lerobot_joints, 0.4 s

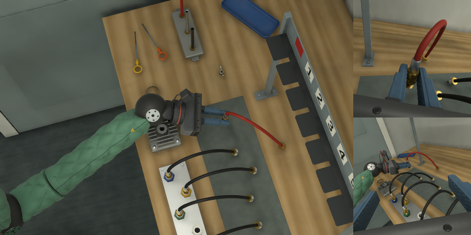R joints 2 20 -20 132 -121 55 -27, 580 2 1075, 43 87 -22, 89 -45 -3, 110. L joints -1 -2 25 111 -135 48 -46, 733 411 901, 95 -15 -27, -15 -99 0, 17. Torso joints 828. Camera 580 -157 2430, 1 36 -93, 99 -12 -3
{"right_j1.pos": 2.1, "right_j2.pos": 19.5, "right_j3.pos": -20.3, "right_j4.pos": 132.2, "right_j5.pos": -121.4, "right_j6.pos": 55.0, "right_j7.pos": -27.2, "right_grip.pos": 100, "left_j1.pos": -1.4, "left_j2.pos": -2.4, "left_j3.pos": 24.7, "left_j4.pos": 110.7, "left_j5.pos": -134.6, "left_j6.pos": 47.6, "left_j7.pos": -46.4, "left_grip.pos": 15, "t1.pos": 828.2}

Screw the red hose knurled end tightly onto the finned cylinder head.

{"right_j1.pos": 2.1, "right_j2.pos": 19.5, "right_j3.pos": -20.3, "right_j4.pos": 132.3, "right_j5.pos": -121.4, "right_j6.pos": 55.0, "right_j7.pos": -27.2, "right_grip.pos": 100, "left_j1.pos": -7.4, "left_j2.pos": -2.7, "left_j3.pos": 25.5, "left_j4.pos": 116.0, "left_j5.pos": -133.2, "left_j6.pos": 45.9, "left_j7.pos": -45.2, "left_grip.pos": 0, "t1.pos": 828.2}
